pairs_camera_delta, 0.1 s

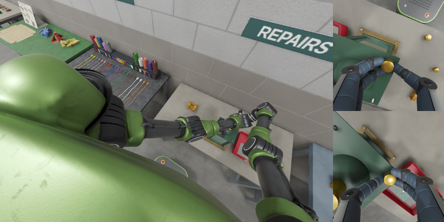R 555 120 866, 6 46 88, 95 -30 9, 14, tips 0 -16 144, 12 13 146, -12 17 146. L 385 152 849, 7 49 87, -95 -23 21, 13, tips 0 16 144, 12 -17 146, -12 -11 145. Base. Camera 1018, 0 -48 -88

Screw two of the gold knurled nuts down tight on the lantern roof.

R: position x=+2 y=+1 z=-2 rotation rx=+0.3 ry=+0.5 rz=+1.1 grip=+4 thumb thumb_x=+0 thumb_y=-3 thumb_z=+0 index index_x=+0 index_y=+2 index_z=+0 middle middle_x=+0 middle_y=+3 middle_z=+0 | L: position x=+0 y=+0 z=-1 rotation rx=+0.1 ry=+0.2 rz=+0.1 grip=+3 thumb thumb_x=+0 thumb_y=+2 thumb_z=+0 index index_x=+0 index_y=-3 index_z=+0 middle middle_x=+0 middle_y=-3 middle_z=+0 | base forward=+0 left=+0 turn_left=+0.0
